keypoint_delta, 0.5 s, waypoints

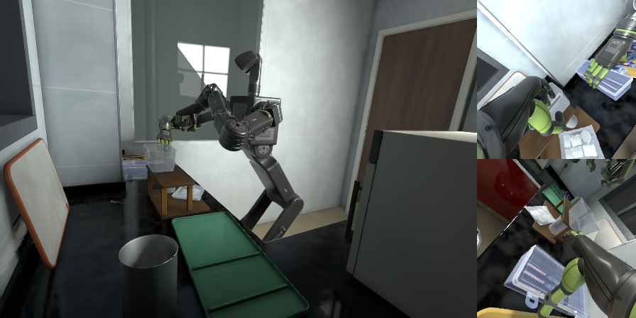R -372 298 1244, -9 97 -21, 38 -16 -91, 96, tips 15 -35 107, 21 129 108, 4 129 109, -12 127 107, -30 121 88. L -243 140 1080, -14 99 4, 98 14 14, 19, tips 17 -23 107, 17 -70 107, 6 -43 74, -10 -40 66, -22 -39 59. Base. Camera 1214, 2 23 97, 100 -7 0

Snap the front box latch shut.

R500542499500499501500500501t500514510i500488508m500492507r500490508l502494506 L500500500504501500495500498t500500500i500500500m500500500r500500499l500500499 B500500500
